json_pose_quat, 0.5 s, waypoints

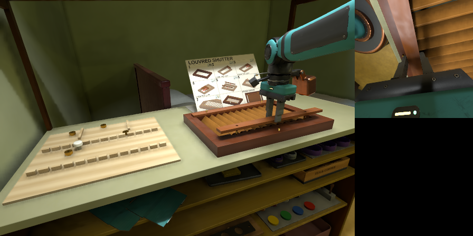R 566 -34 80, 0 0 -100, 96 26 0, 31. Base. Camera -43 322 346, 93 -2 -37, -4 -100 -7
{"arm": {"position": [0.566, -0.034, 0.080], "rotation": [0.001, -0.606, -0.795, 0.002], "gripper": 0.031}, "base": [0.000, 0.000, 0.000]}

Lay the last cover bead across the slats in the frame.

{"arm": {"position": [0.566, -0.034, 0.074], "gripper": 0.000}}
